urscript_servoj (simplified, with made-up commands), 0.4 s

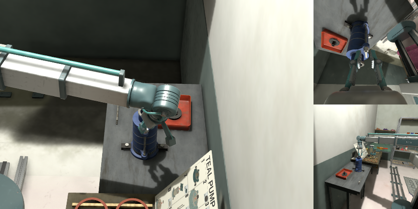R joints 11 87 159 159 18 -103 -133, 761 -70 163, -22 35 -91, -83 -56 -1, 24. Torso joints 706. Base. Camera 745 -977 1252, 3 68 -73, 100 0 4
servoj([0.1931, 1.5117, 0.159, 0.159, 0.3105, -1.8048, -2.3287])
rq_move(191)
set_torso([0.706])
set_base([0.000, 0.000, 0.0000])

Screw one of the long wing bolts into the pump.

servoj([0.1212, 1.5552, 0.133, 0.133, 0.0877, -1.6247, -2.2827])
rq_move(183)
